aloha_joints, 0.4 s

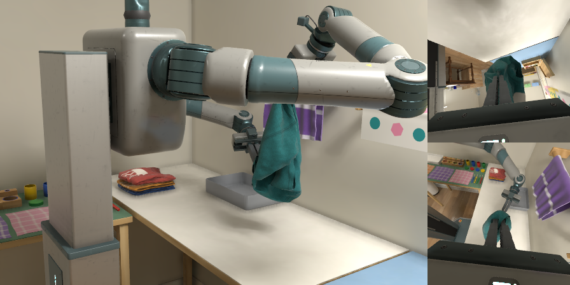R joints 83 46 -59 121 108 -75 -13, 499 -71 494, 0 65 -76, 100 0 0, 8. L joints 66 45 -88 92 139 -59 87, 532 79 231, -31 -84 -45, 93 -37 5, 4. Torso joints 818. Base. Camera -462 -1117 631, 54 81 -20, 83 -55 1
[1.154, 0.781, -1.531, 1.601, 2.422, -1.021, 1.513, 0.03, 1.445, 0.799, -1.037, 2.118, 1.890, -1.303, -0.231, 0.06, 0.818, 0.000, 0.000, 0.000]

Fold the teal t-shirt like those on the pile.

[1.253, 0.908, -1.538, 1.753, 2.339, -0.998, 1.602, 0.04, 1.397, 0.844, -1.032, 2.128, 1.890, -1.289, -0.281, 0.05, 0.818, 0.000, 0.000, 0.000]
